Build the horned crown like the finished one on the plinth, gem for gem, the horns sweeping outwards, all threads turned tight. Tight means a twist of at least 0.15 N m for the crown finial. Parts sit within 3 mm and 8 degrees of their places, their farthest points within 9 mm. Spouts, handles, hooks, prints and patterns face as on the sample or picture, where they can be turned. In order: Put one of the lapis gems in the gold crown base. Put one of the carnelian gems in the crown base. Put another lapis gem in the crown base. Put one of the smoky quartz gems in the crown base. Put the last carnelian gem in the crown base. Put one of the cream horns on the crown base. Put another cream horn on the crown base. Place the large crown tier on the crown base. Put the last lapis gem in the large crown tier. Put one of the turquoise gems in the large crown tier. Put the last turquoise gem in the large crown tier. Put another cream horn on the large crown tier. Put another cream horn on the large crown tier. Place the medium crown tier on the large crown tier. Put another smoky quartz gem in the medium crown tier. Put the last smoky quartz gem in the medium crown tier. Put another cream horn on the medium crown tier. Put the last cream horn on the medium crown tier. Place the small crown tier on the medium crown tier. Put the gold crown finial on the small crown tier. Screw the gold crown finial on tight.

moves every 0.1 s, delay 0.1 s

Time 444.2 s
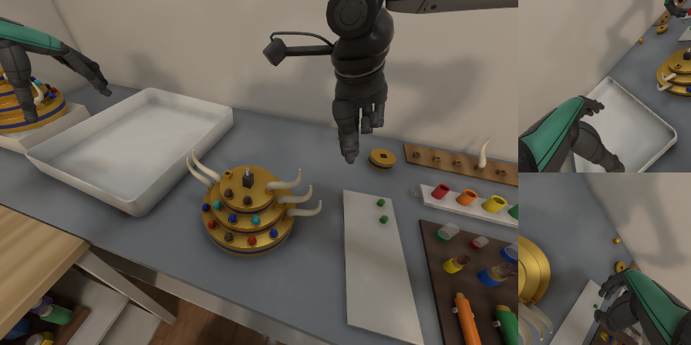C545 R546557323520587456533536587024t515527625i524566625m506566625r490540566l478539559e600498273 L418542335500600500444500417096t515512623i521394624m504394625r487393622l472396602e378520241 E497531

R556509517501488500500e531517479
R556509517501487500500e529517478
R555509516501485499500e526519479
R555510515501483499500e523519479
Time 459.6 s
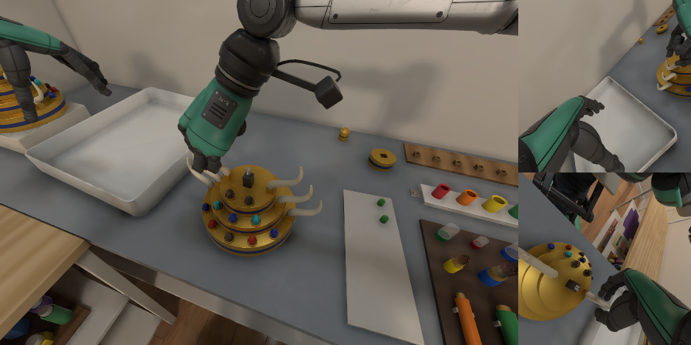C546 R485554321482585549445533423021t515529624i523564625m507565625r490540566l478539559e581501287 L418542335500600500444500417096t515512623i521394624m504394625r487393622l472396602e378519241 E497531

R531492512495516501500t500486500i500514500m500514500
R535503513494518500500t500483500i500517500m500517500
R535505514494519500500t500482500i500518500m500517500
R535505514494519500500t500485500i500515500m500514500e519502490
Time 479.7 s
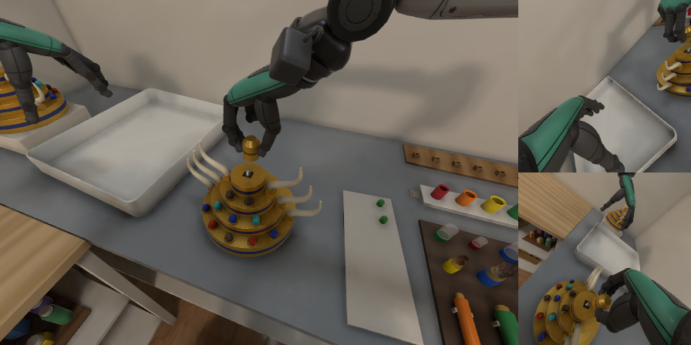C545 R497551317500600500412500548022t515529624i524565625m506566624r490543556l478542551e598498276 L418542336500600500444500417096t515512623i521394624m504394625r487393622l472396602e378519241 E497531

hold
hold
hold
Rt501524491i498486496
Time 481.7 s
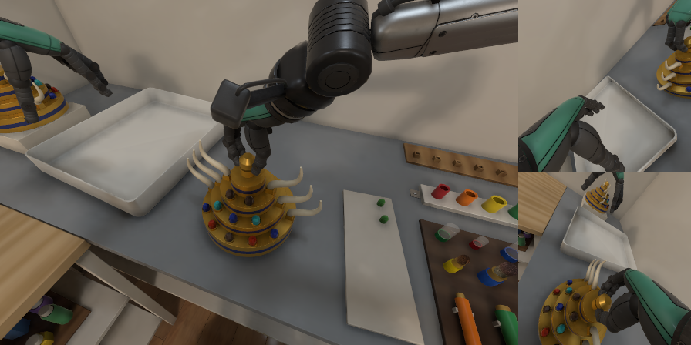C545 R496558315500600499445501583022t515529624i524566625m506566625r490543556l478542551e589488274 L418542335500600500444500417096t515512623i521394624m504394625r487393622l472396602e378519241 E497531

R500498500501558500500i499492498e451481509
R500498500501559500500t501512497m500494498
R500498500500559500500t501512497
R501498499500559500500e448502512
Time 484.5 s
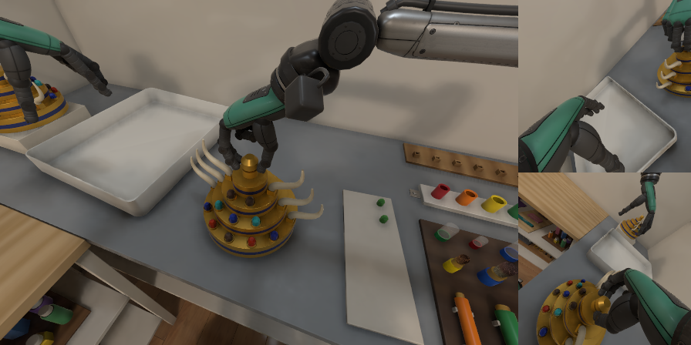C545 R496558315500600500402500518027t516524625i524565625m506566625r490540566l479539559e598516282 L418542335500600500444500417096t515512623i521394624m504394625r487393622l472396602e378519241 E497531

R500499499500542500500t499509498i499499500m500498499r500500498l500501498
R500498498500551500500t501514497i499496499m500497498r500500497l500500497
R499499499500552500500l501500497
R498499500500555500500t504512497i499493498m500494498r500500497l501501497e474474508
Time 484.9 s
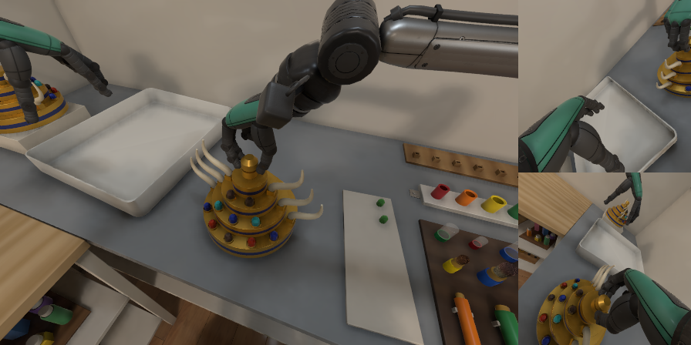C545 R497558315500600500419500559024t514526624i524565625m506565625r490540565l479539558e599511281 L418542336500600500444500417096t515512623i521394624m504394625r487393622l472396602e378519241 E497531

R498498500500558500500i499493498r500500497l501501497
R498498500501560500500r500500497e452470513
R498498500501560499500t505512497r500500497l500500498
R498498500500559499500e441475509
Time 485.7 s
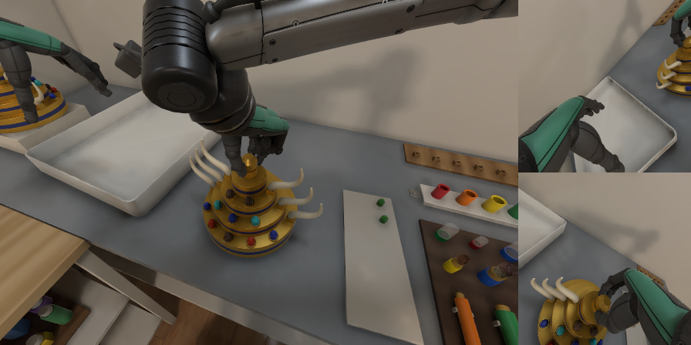C545 R496558315499600499569501572023t514526624i524565625m506565625r491541558l479541552e559492286 L418542336500600500444500417096t515512623i521394624m504394625r487393622l472396602e378519241 E497531

R499499499500559499500t504509499i499495499m500496499e452486489
R499498500500560499500t501502500i500498500m500498500r500500499e461496493
R498497500500550500500t499499500i500500499m500500499r501499501l500499501
R498499501499510500500t499498499i500500499m500501499e498509505
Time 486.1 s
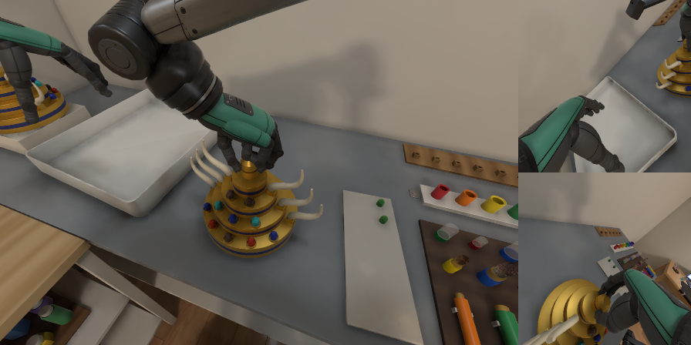C545 R497558315500600500600500499025t515527624i524566626m506566626r490541557l479542551e545490284 L418542336500600500444500417096t515512623i521394624m504394625r487393622l472396602e378519241 E497531

R499499500499468500500t500497500i500501500m500501499
R499498499500446500500t500496500i500501500m500500499
R499498498500441500500t500498500i500502500m500501499
R499499499500441500500e537489493
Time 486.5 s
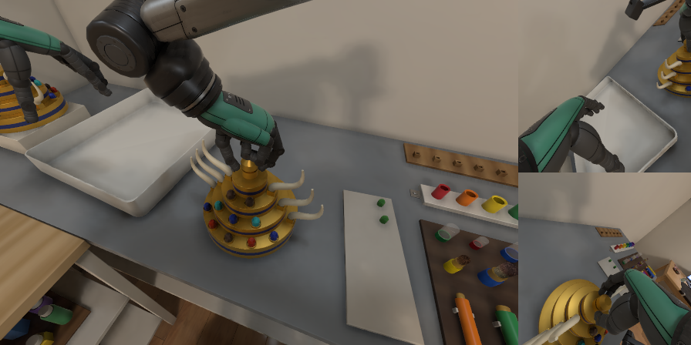C545 R496558315500600500596501529029t514524624i524568625m506569625r491540558l478540552e550489284 L418542335500600500444500417096t515512623i521394624m504394625r487393622l472396602e378519241 E497531

R500500500500442500500
R500500500500442500500m500499500e549499493
R501499500500442500500
R501499500500442500500i500502500m500501501r499500503l500500502e556513492
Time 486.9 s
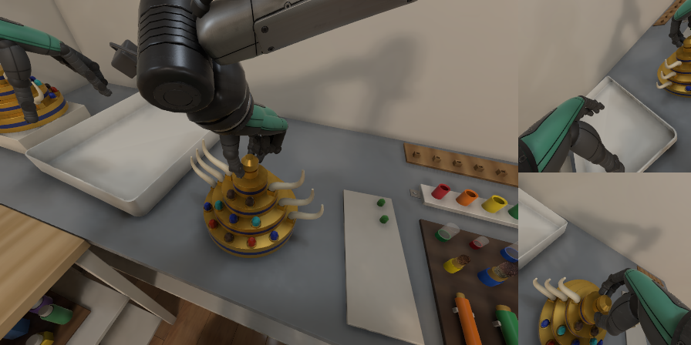C546 R496558315500600499543501590031t514523624i524569625m506570624r491540558l478540552e567486282 L418542335500600500444500417096t515512623i521394624m504394625r487393622l472396602e378519241 E497531

R501500500500442500500t501499501m500502501r499500504l500499503
R501501500499442500500r500499504e552525491
R501501500499442500500r500500502l501498503
R501500500499446501500r500500502l501499503
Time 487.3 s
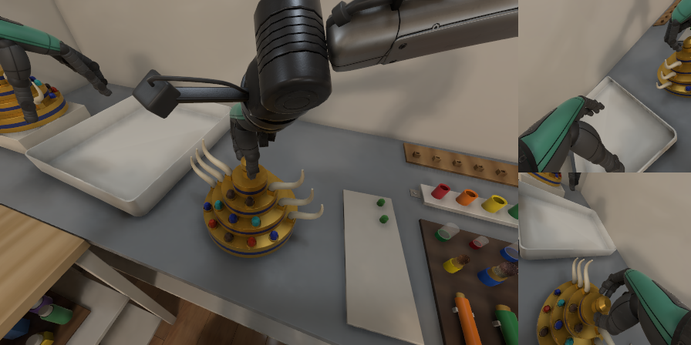C545 R496558315501600499454501589034t515522625i524571625m506571625r490540562l478539555e592496278 L418542335500600500444500417096t515512623i521394624m504394625r487393622l472396602e378519241 E497531

R501501501499449501500t500502500m500499500r500501504l500500504
R500501501499451501500t500506500i500496500m500495500e513539509
R500501501499450501500t500506500e502550516
R500501501499458501500t500501500i500496500m500495500e496549517
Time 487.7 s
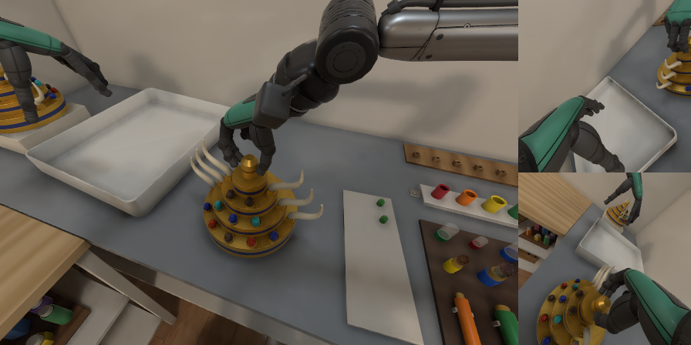C545 R496558315501600500407501537030t515524625i524569625m506568625r491540566l478539559e599512281 L418542336500600500444500417096t515512623i521394624m504394625r487393622l472396602e378519241 E497531

R500501501499476501500i500496500m500496500
Rt499505499i499500500m500499500
Rt500511498i499499500m500498499r500500498l501500499
Rt500513497i499498499m500498498r500500497l501500497
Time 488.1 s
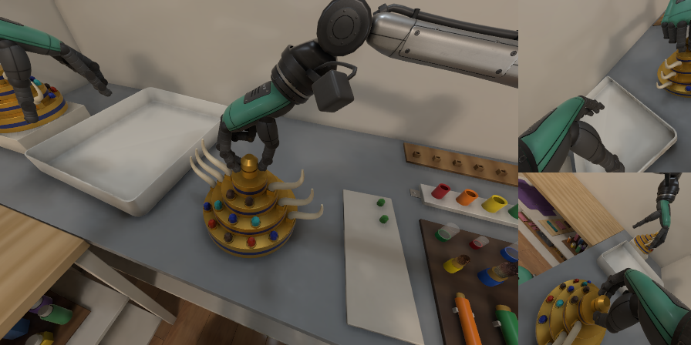C546 R496558315500600500400500508026t516524625i524566625m506565625r491540566l478539559e597519283 L418542335500600500444500417096t515512623i521394624m504394625r487393622l472396602e378519241 E497531

Rl501500498
R499499500t500508498i500500499m500500499
R499498500t500501499i500504500m500504500r499500501l500500501
Rt499496500i500506501m500507501r499500502l500500502
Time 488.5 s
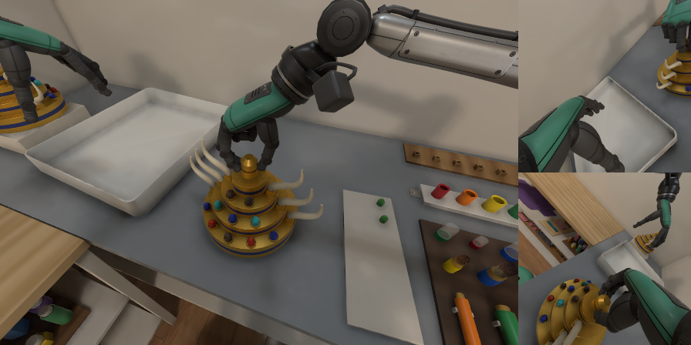C546 R496558315500600500400500508026t516525624i523567624m506566624r490540564l479539557e597519283 L418542335500600500444500417096t515512623i521394624m504394625r487393622l472396602e378519241 E497531

Rt499495500i500506501m500507501
Rt499496500r500500502
Rl500500501
Rt500499500
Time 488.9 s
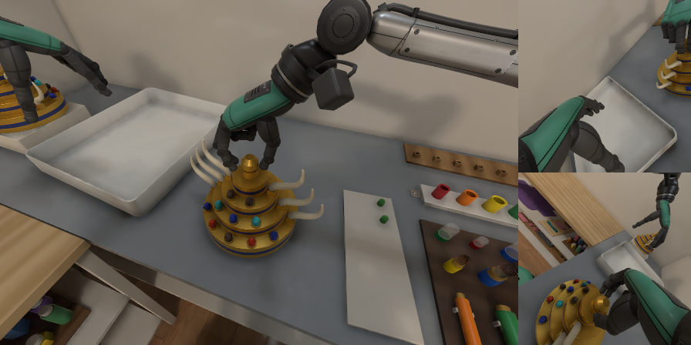C545 R496557315500600500400500508037t515521624i523573625m506573625r490540566l479539559e597519284 L418542335500600500444500417096t515512623i521394624m504394625r487393622l472396602e378519241 E497531

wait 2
R501500499t500503500i500499500m500499500
R502500499t501508499i500497499m500497499r500500498l500500498
Rt500505500i500495500m500495500r500500499l501500500
R501500500t500504500m500495500
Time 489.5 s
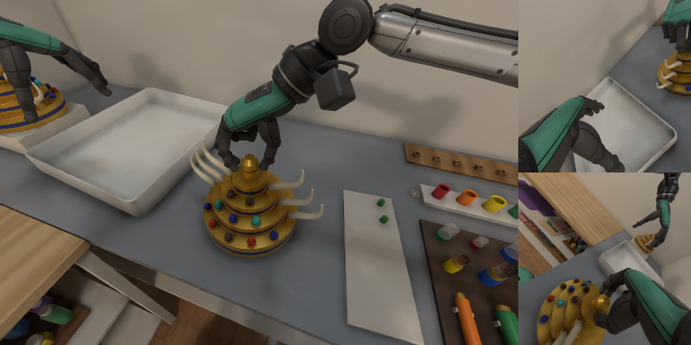C545 R497558315500600500400500508030t515525624i523570625m506570625r490540565l479539559e598519283 L418542335500600500444500417096t515512623i521394624m504394625r487393622l472396602e378519241 E497531

Rt500498500i500496500m500496500r500500501l500500501
Ri500495500m500495500
Rt500503500i500499500m500499500
Rt501509498i500497499m500498499r500500498l500500498
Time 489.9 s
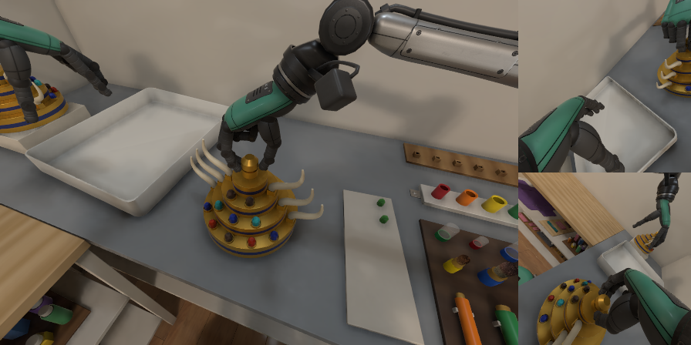C545 R497558315500600500400500508027t515524624i523566626m506566625r490540566l478539560e598519283 L418542335500600500444500417096t515512623i521394624m504394625r487393622l472396602e378519241 E497531

Rt501514497i499495498m500496498r500500497l501500497
hold
Ri499494498m500494498r500500497l501501497
Rr500500497
Rl501501498
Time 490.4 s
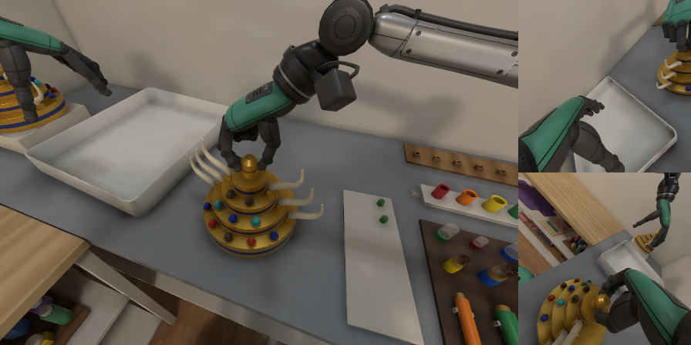C546 R497558315500600500400500508024t515527624i523566625m506566625r490540562l479540556e598519283 L418542335500600500444500417096t515512623i521394624m504394625r487393622l472396602e378519241 E497531

Rr500500497l500500498
hold
R500499499500511500500r500501497l500500498
R500499499500530500500
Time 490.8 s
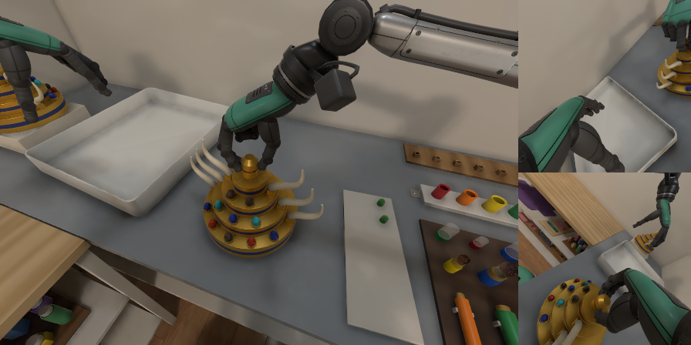C546 R497558315500600499400500509024t515527624i523566625m507565625r490540559l479540554e598519283 L418542335500600500444500417096t515512623i521394624m504394625r487393622l472396602e378519241 E497531

R500499500501544500500
R500498500501550501500r500501498l500501499e500474493
R500498500500552501500
R500498500500554501500
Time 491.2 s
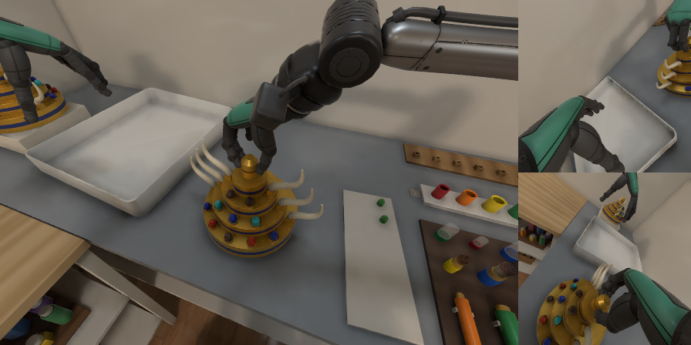C545 R497558315500600499429500570024t515527624i523566625m507566625r490542557l478541552e598510281 L418542336500600500444500417096t515512623i521394624m504394625r487393622l472396602e378519241 E497531

R500498500500557500500r499501499l500501499
R499498500500559500500e456474515
R499498500500560500500
R499498500500559500500e444480513
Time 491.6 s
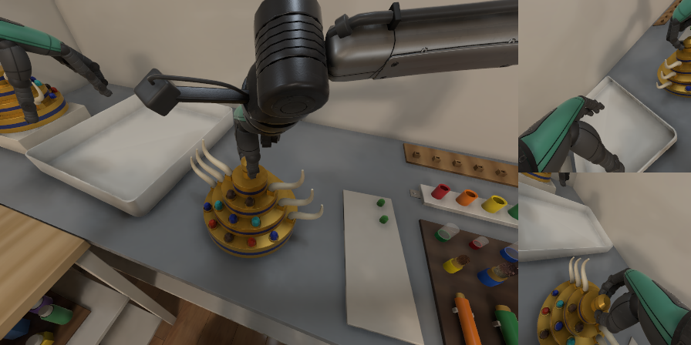C545 R497558315499600499490501600024t515527624i523566625m507565625r490542556l478542551e588503284 L418542335500600500444500417096t515512623i521394624m504394625r487393622l472396602e378519241 E497531

R499498500500559499500e444486511
R500498500500559499500e443477501
R500498500499559499500e445473493
R500498500499559500500e449476489
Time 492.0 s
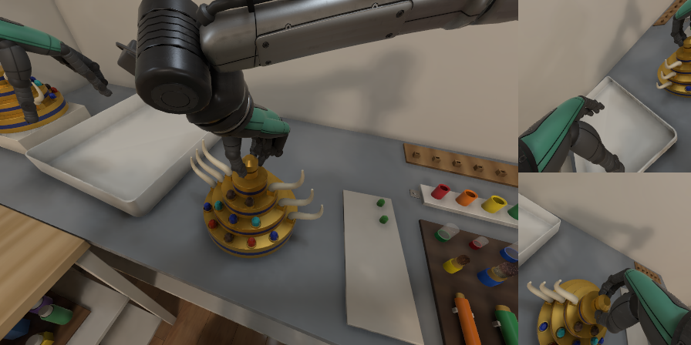C545 R497558315499600500573501568024t514527624i523565625m507565625r490542556l478542551e561493287 L418542336500600500444500417096t515512623i521394624m504394625r487393622l472396602e378519241 E497531

R500498500499560500500t502510498i500496500m499496499r500501500e453484489
R500498500500560500500t501504500i500499500m500499500e458489489
R500497500500554500500t500499500i500501500m500501500r500499500
R500498500499518501500r500499500
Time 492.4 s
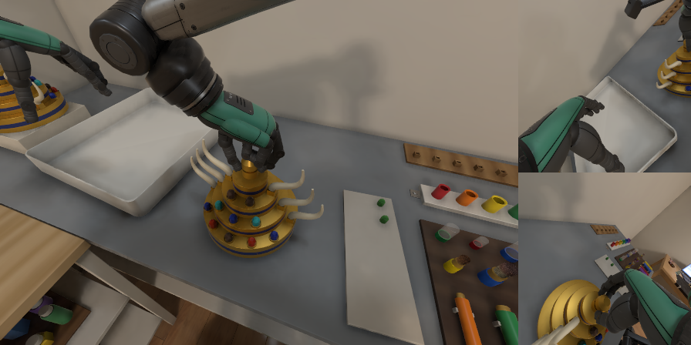C545 R497558315500600501600500494026t514525625i524566625m506566625r490543556l478542551e545488283 L418542335500600500444500417096t515512623i521394624m504394625r487393622l472396602e378519241 E497531

R500499500498475501500t501498500i500502500m500502500e509491495
R500500499499449500500t501498500i500503500m500502500
R500499498500442500500t500498500i500502500m500502500
R500500499500441500500
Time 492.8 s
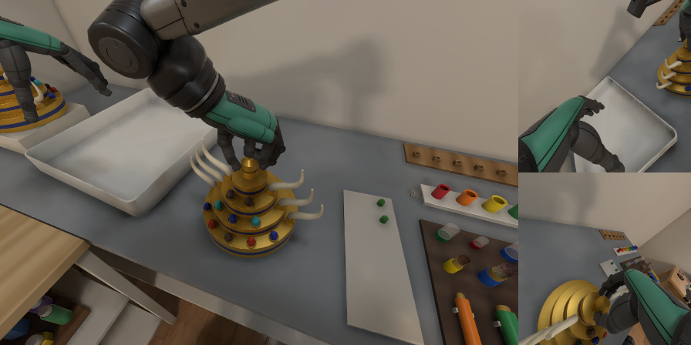C545 R497558315500600500594500535030t515523624i524568625m506568625r490542556l478542551e548486282 L418542335500600500444500417096t515512623i521394624m504394625r487393622l472396602e378519241 E497531

R500499500500441500500i500501500m500502500r500499502l500499501
R500500500500442500500i500502500m500502500r500499506l501498505
R500499499500442501500m500502500r500499505l500499504
R500500499500442500500l501498504e557512493
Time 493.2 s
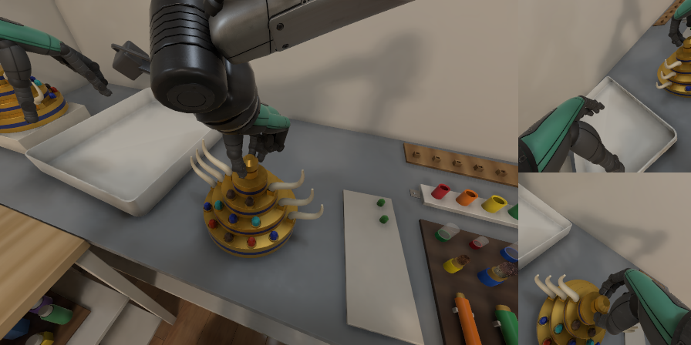C546 R497558315500600499537501593033t514523624i524570625m506570625r490541560l478540554e566484280 L418542335500600500444500417096t515512623i521394624m504394625r487393622l472396602e378519241 E497531

R500500500500442500500t501500500r500500502l501498503
R501500500500443500500r500500502l501499503e552525492
R501501500500444501500r500500502
R501500501500447501500r500500502e536528494
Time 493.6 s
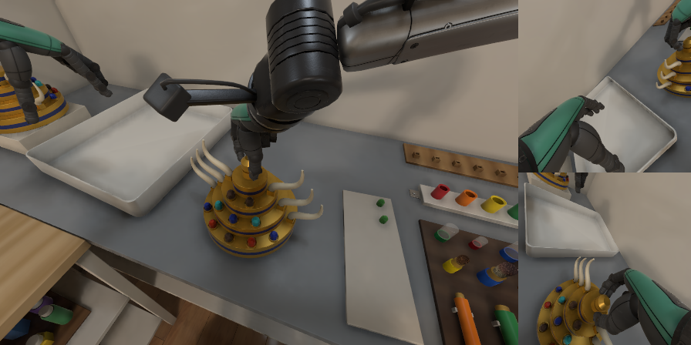C545 R497558315500600500450500586033t515523624i524570625m506571625r490541563l479539558e592494277 L418542336500600500444500417096t515512623i521394624m504394625r487393622l472396602e378519241 E497531

R501501501499451501500r500500502l500500502
R500500501499452501500t500505500i500497500m500496500r500500502e516535506
R500501501499451501500m500495500e508549515 Le499500500
R500501501500456501500t500505500i500497500m500495500e500552518
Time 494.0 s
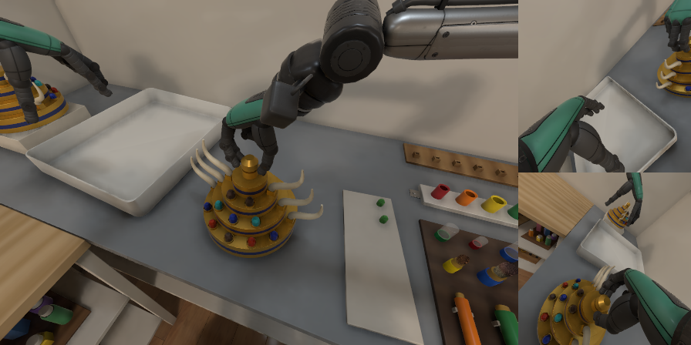C545 R497558315500600500410500543030t515525624i524569625m506569625r490541565l478539560e599503278 L418542336500600500444500417096t515512623i521394624m504394625r487393622l472396602e378519241 E497531

R501501501499489501500t500499500i500497501m500495500
R500500500499525500500t499499500i500497501m499500500
R500499499500547499500t499501500i500501500m500499500
R500499499500551500500t500507499i500498499m500497499l500500499
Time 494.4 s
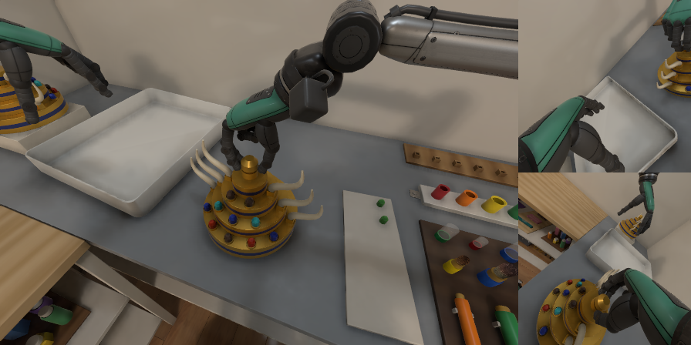C545 R497558315500600499413500549027t515525625i524567626m506567626r490541566l478539560e600512280 L418542336500600500444500417096t515512623i521394624m504394625r487393622l472396602e378519241 E497531

R500499500500553500500t501512497i499496498m500494498r500500497l501500497
R500499500500556500500t501514496i499494498m500492497
R499499500501558500500t501512497r500500497l501501497e462472512
R499499500501559500500t501512497i499494499r500500497l501501497
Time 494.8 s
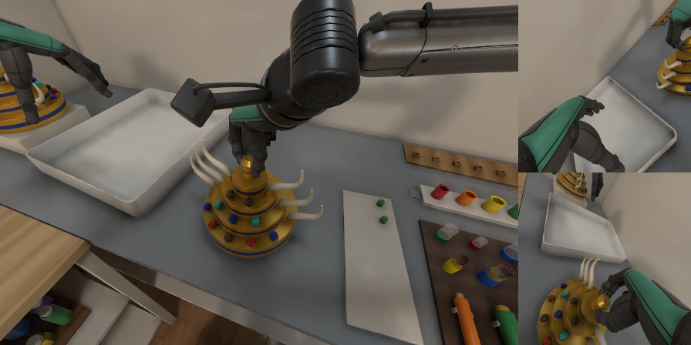C545 R497558315500600499471501596024t515528624i524566625m507566625r490541563l479539557e590502283 L418542336500600500444500417096t515512623i521394624m504394625r487393622l472396602e378519241 E497531

R499498501500559500500e446475512
R500498501500559500500t501513497r500500497l500500498e443477508
R500498500500559500500r500501497l500500498
R500499500500559500500e446486501
